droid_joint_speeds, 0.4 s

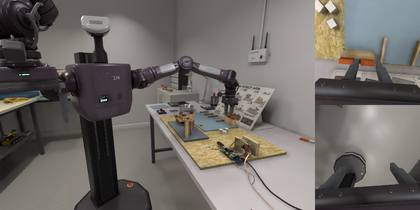R joints -12 139 27 106 -81 48 128, 425 -322 298, 0 0 -100, 0 -100 0, 110. L joints -57 124 2 44 -55 53 141, 422 713 88, 0 0 -100, -87 49 0, 41. Torso joints 590. Base. Camera 847 -339 410, -72 66 -23, 68 73 -3

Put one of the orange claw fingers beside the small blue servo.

[0.00, 0.00, 0.00, 0.00, 0.00, 0.00, 0.00, 0.00, -0.04, -0.01, 0.03, 0.00, 0.03, -0.02, 0.02, 0.63, 0.000, 0.000, 0.000, 0.000]
